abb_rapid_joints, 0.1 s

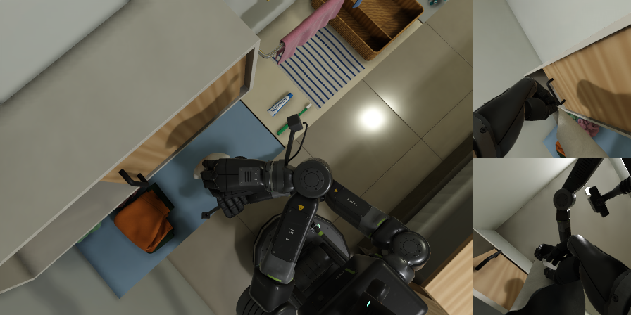R joints 69 -1 -77 63 -123 -93 110, 538 65 306, 59 -10 80, -79 13 60, 12, tips 15 33 125, 21 59 125, 4 60 125, -13 59 122, -27 61 109. L joints 145 -10 -100 48 59 -111 88, 585 34 513, 48 35 -80, -46 -68 -57, 0, tips 14 -48 123, 21 -53 127, 3 -46 125, -13 -47 121, -27 -49 109. Torso joints 186. Base. Camera 501 34 1179, 9 -8 -99, -67 -74 0
T_ROB_R: MoveAbsJ [68.6,-0.7,-77.0,63.0,-123.0,-93.1,109.7], vmax, fine, tool0;
T_ROB_R: g_MoveTo 12.0;
T_ROB_R: Set_thumb [14.9,32.6,124.6];
T_ROB_R: Set_index [20.9,59.1,125.4];
T_ROB_R: Set_middle [3.8,60.0,125.3];
T_ROB_R: Set_ring [-12.7,58.7,121.5];
T_ROB_R: Set_little [-27.3,60.8,109.3];
T_ROB_L: MoveAbsJ [145.2,-9.7,-99.9,48.5,58.6,-110.9,88.0], vmax, fine, tool0;
T_ROB_L: g_MoveTo 0.0;
T_ROB_L: Set_thumb [14.0,-47.5,123.4];
T_ROB_L: Set_index [21.2,-53.4,126.5];
T_ROB_L: Set_middle [2.7,-45.6,124.5];
T_ROB_L: Set_ring [-12.9,-46.7,121.2];
T_ROB_L: Set_little [-27.3,-49.2,109.4];
Set_torso [186.1];
Set_base [0.0,0.0,0.0];

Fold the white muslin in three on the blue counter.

T_ROB_R: MoveAbsJ [68.6,-0.8,-77.0,62.6,-123.0,-93.3,110.0], vmax, fine, tool0;
T_ROB_R: g_MoveTo 2.6;
T_ROB_R: Set_thumb [14.9,37.6,124.6];
T_ROB_R: Set_index [20.9,54.7,125.5];
T_ROB_R: Set_middle [3.7,55.9,125.5];
T_ROB_R: Set_ring [-12.7,53.7,121.5];
T_ROB_R: Set_little [-27.3,55.8,109.3];
T_ROB_L: MoveAbsJ [145.2,-9.7,-99.9,48.4,58.6,-110.9,88.0], vmax, fine, tool0;
T_ROB_L: g_MoveTo 0.5;
T_ROB_L: Set_thumb [19.0,-74.8,109.1];
T_ROB_L: Set_index [19.2,-31.2,116.5];
T_ROB_L: Set_middle [4.9,-38.7,120.0];
T_ROB_L: Set_ring [-12.9,-46.6,121.2];
T_ROB_L: Set_little [-27.3,-49.6,109.4];
